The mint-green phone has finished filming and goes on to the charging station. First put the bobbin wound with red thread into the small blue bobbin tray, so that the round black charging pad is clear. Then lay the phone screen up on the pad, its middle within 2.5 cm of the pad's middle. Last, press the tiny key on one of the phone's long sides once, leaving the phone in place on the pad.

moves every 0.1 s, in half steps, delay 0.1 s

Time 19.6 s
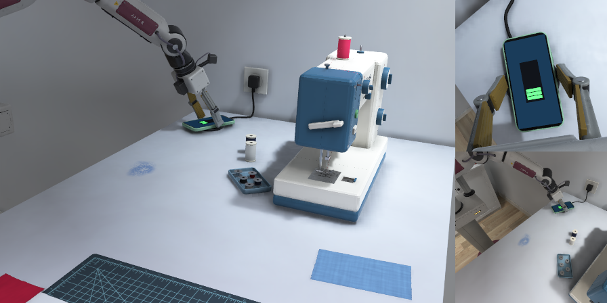C521 R489614630537588529562500422093

hold
hold
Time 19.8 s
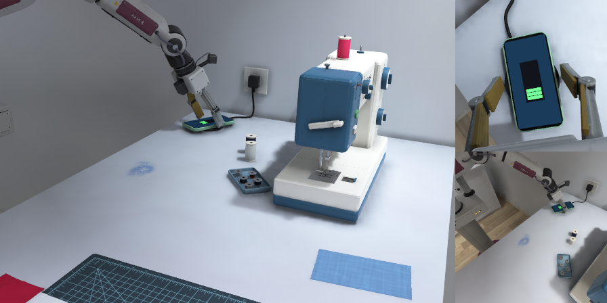C521 R488614630537588529562500422095

hold
hold
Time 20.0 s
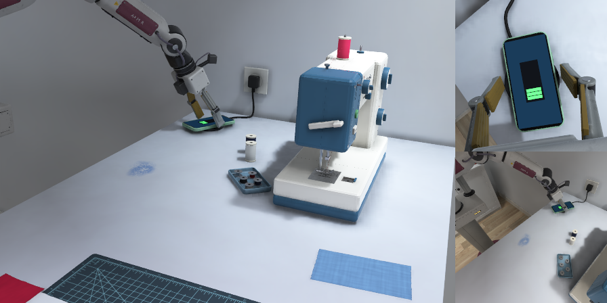C521 R488614630537588529562500422095

hold
R499500502
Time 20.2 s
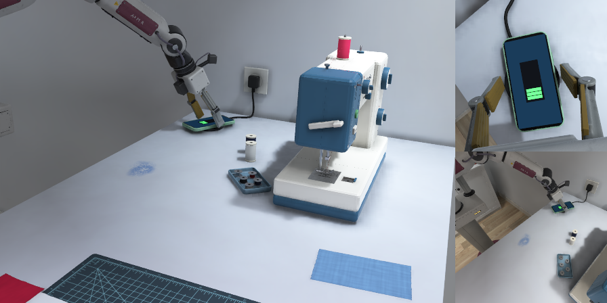C521 R488614630537588529562500422095

hold
hold
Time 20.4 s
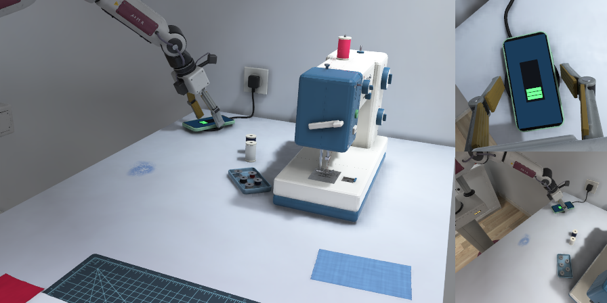C521 R488614630537588529562500422095

hold
R512500507
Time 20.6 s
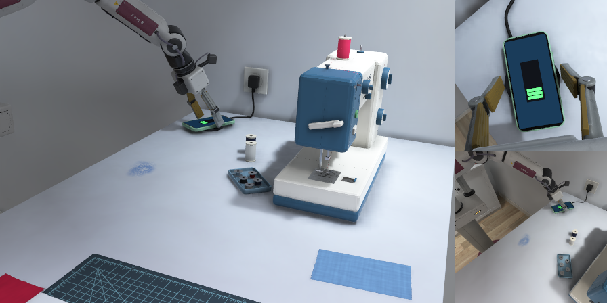C521 R488614630537588529562500422095

R524500518
R533502523
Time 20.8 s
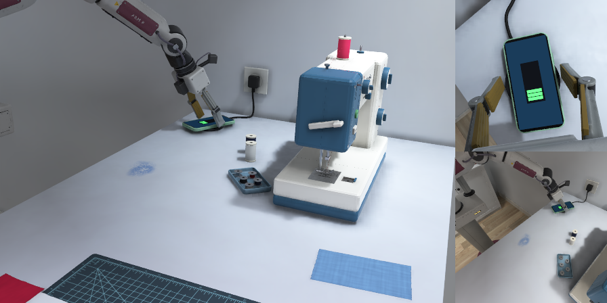C521 R489614631537588529562500422095

R532500524
R523500516
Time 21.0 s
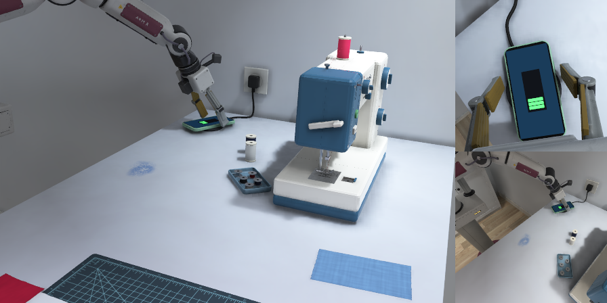C521 R492614633537588529562500422095

R514500509
R506500502
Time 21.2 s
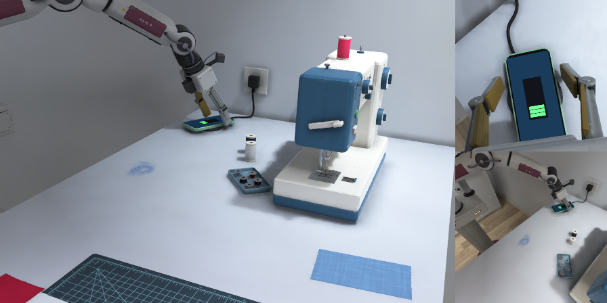C521 R494614635537588529562500422095

hold
hold
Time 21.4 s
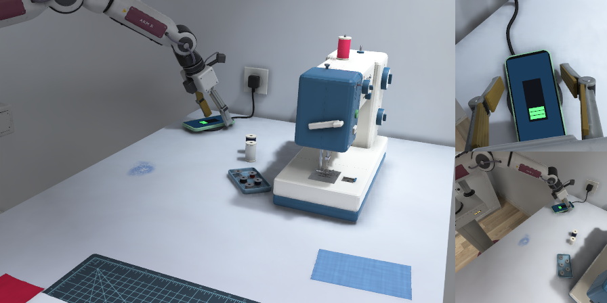C521 R495614635537588529562500422095

R500500500500500500479
hold
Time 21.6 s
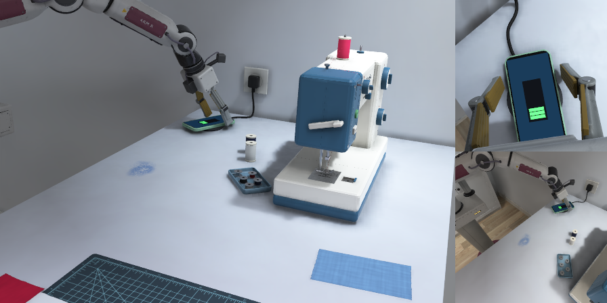C521 R495614635537588529562500422095

hold
hold
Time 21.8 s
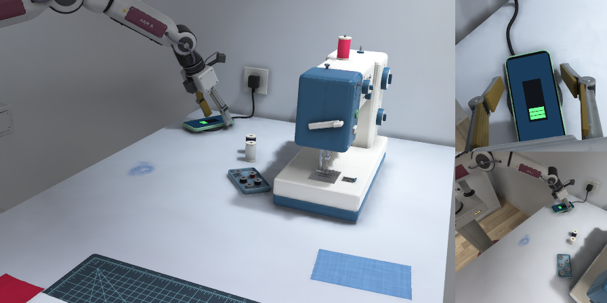C521 R495614635537588529562500422095

hold
hold
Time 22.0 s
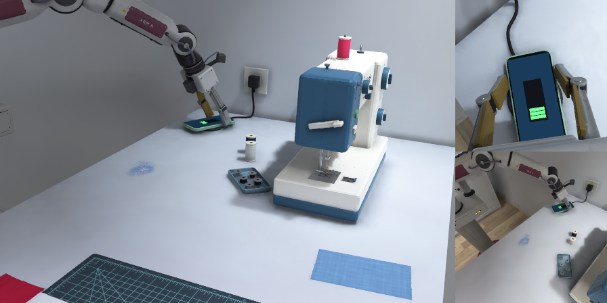C521 R495614635537588529562500422079

R500500500500500500521
hold
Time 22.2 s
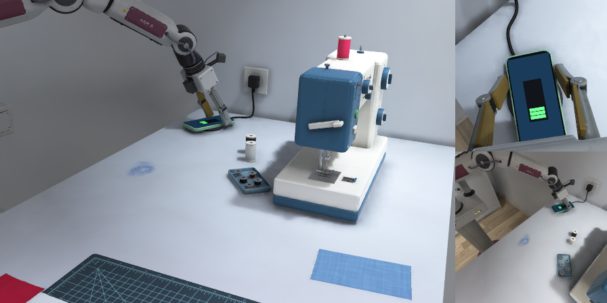C521 R495614635537588529562500422079

hold
hold
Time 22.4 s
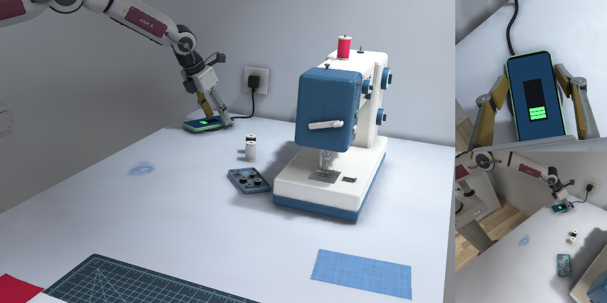C521 R495614635537588529562500422079

hold
hold
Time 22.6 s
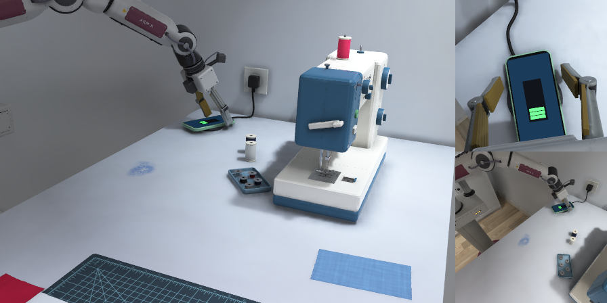C521 R495614635537588529562500422100

hold
hold
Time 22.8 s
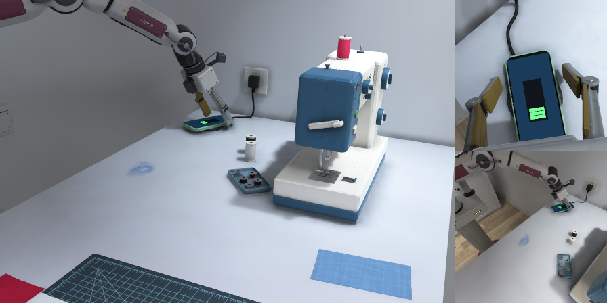C521 R495614635537588529562500422100

R500480500501500498500
R497456497501500498505
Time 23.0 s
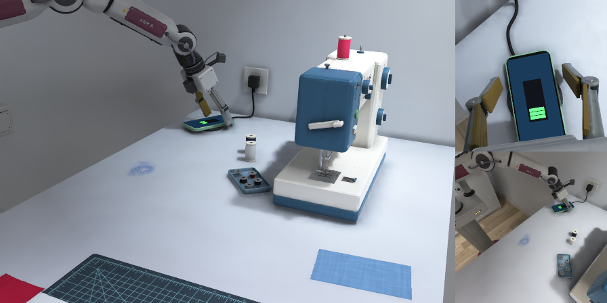C521 R495614635537588529562500422100

R486424491503500497500
R473408485501500498509
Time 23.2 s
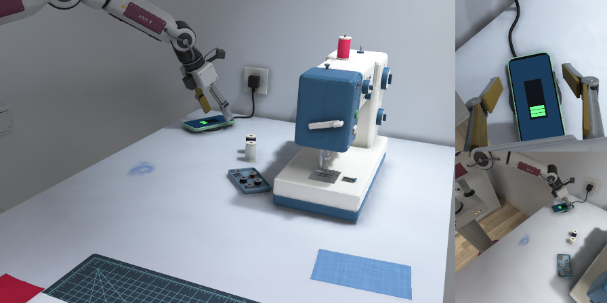C521 R494609635538588530562500422100

R454406477
R441416471499500502509
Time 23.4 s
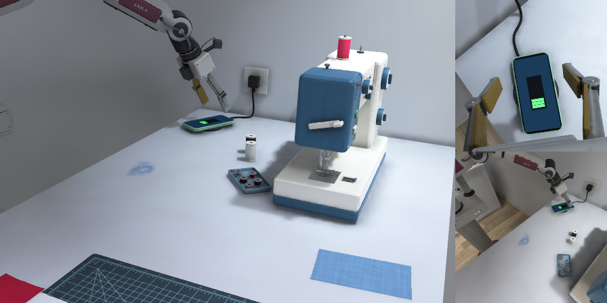C521 R492601633538587530562500422107

R439434470497500503500
R451452475
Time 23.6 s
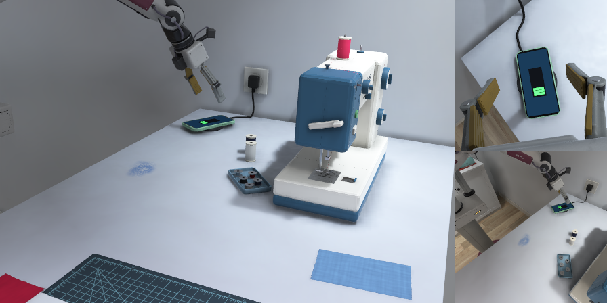C521 R486594631538587530562500422110

R470474486
hold
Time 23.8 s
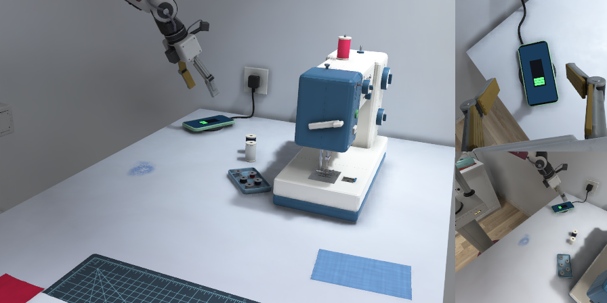C521 R482590628538588530562500422110

R496498499
hold
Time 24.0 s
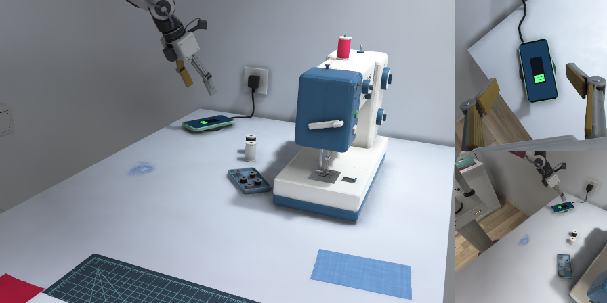C521 R481589628538588529562500422110

R500500500499500502500
hold
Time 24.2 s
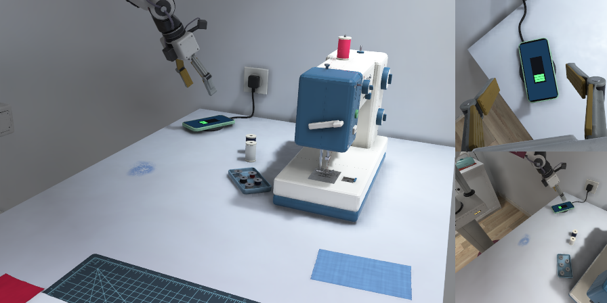C521 R481589628537588529562500422110

hold
hold
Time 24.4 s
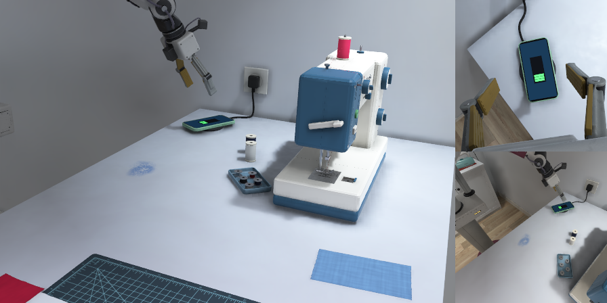C521 R481589628537588529562500422110

hold
hold
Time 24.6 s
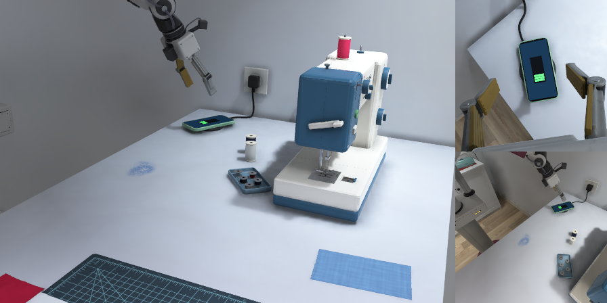C521 R481589628537588529562500422110

hold
hold
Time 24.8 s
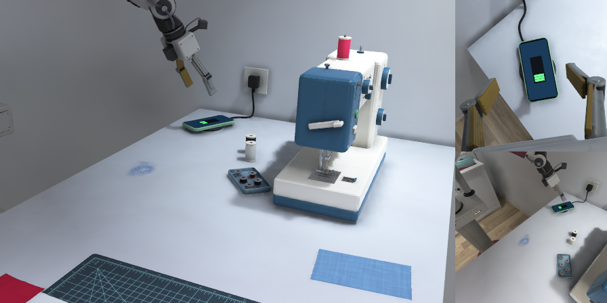C521 R481589628537588529562500422110

hold
hold
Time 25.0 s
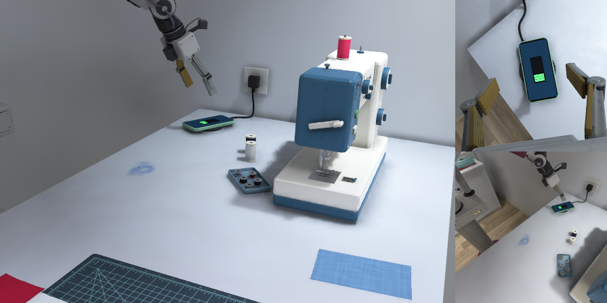C521 R481589628537588529562500422110

hold
hold
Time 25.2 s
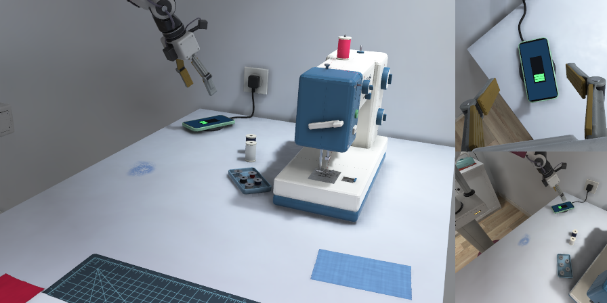C521 R481589628537588529562500422110

hold
hold
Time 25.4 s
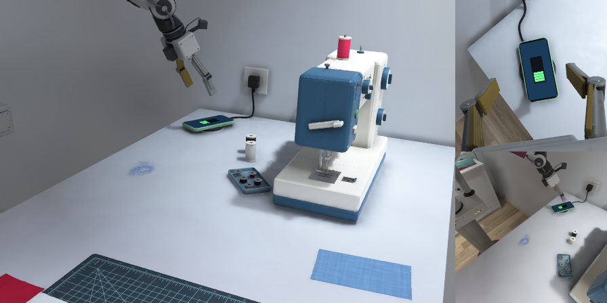C521 R481589628537588529562500422110

hold
hold
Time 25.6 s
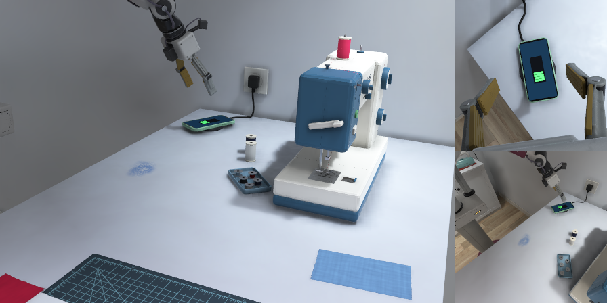C521 R481589628537588529562500422110

done
